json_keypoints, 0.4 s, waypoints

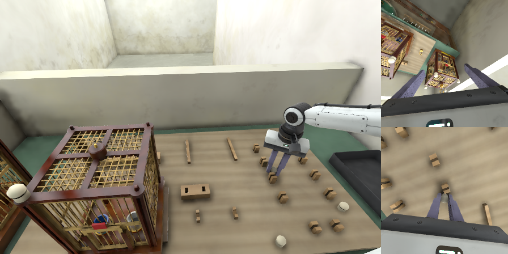R 422 -518 38, 1 0 -100, 77 64 1, 22. L 340 382 430, 47 18 -87, -35 94 0, 128. Base. Head -25 37. Camera 149 -37 588, 72 -34 -60, -42 -91 0
{"right": {"points": [421.3, -518.1, 158.3, 406.0, -531.4, 38.2, 438.5, -504.2, 38.5]}, "left": {"points": [283.7, 361.2, 533.6, 314.4, 451.6, 429.9, 365.8, 312.8, 429.6]}, "base": [0.0, 0.0, 0.000], "head": [-0.434, 0.647]}

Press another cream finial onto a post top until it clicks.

{"right": {"points": [472.8, -422.3, 266.0, 465.7, -429.5, 146.0, 481.0, -416.1, 146.0]}, "left": {"points": [283.6, 361.4, 533.5, 314.2, 451.9, 429.8, 365.7, 313.1, 429.6]}}
